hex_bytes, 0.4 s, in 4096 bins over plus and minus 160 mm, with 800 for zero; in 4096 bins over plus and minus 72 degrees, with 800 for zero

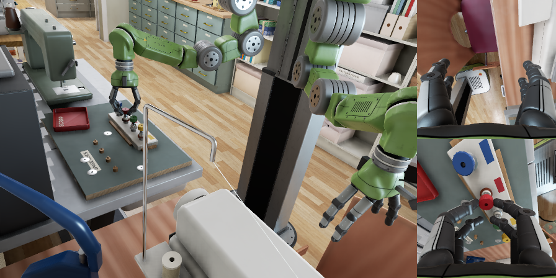R -242 524 1001, 3 99 -14, 98 0 21, 22, tips 19 -19 147, 18 19 147, -18 13 145, -18 -13 145. L 366 444 458, 0 100 0, -93 0 -38, 126, tips 18 74 147, 18 -74 147, -18 -74 147, -18 74 147. Base. Camera 625, 6 52 85, 99 -12 0

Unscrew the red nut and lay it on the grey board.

84B8A77F57347F8288F2B8008008008007FE80A8008018018007FF801800800800800800800000800800800800800800800800800800800800800800800
